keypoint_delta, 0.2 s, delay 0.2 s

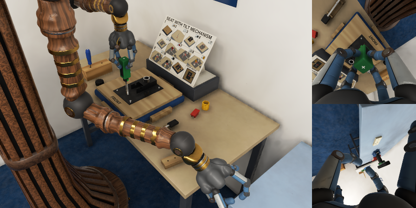R 265 831 509, 68 67 -31, 68 -73 -7, 21, tips 0 -20 163, 146 0 158, 0 20 163, -143 0 161. L -170 679 1173, 0 100 0, -75 0 -66, 35, tips 0 27 178, 28 1 179, 2 -28 179, -27 -1 178. Base. Camera 1772, -1 62 78, 100 2 0

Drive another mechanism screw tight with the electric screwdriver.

R499500500498503500504496499t500499500i500500500m500500500r496500496 L515513481511499509490499487t500476486i463499477m498536477r535501478 B500500500
